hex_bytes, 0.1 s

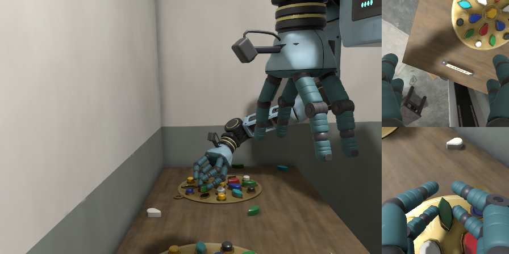R 25 317 964, -56 57 -60, -73 0 68, 14, tips 19 -16 131, 19 15 131, -19 16 131, -19 -17 131. L 137 85 421, 0 100 0, -33 0 94, 112, tips 19 66 131, 19 -66 131, -19 -66 131, -19 66 131. Base. Camera 374, -1 15 99, 100 4 0

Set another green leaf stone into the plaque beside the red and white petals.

7CF802824800800800DDC800800800800800800800800800800800800800800800800800800000800800800800800800800800800800800800800800800
